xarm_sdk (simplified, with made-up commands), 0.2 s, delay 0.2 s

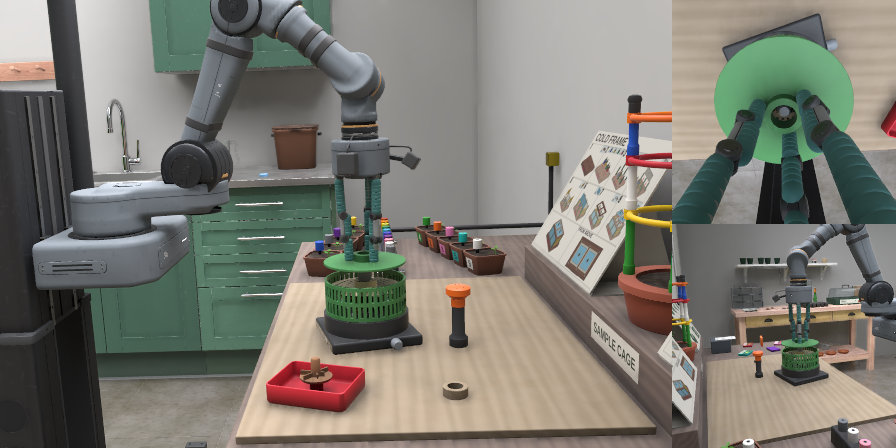R 509 -10 168, 0 0 -100, 63 -78 0, 38. Base. Camera 514 -1223 439, -4 98 -18, 100 4 -4
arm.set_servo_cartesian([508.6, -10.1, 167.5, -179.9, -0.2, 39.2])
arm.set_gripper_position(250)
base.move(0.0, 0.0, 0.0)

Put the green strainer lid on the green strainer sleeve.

arm.set_servo_cartesian([508.7, -10.0, 165.4, -180.0, -0.3, 39.2])
arm.set_gripper_position(222)
base.move(0.0, -0.1, 0.0)
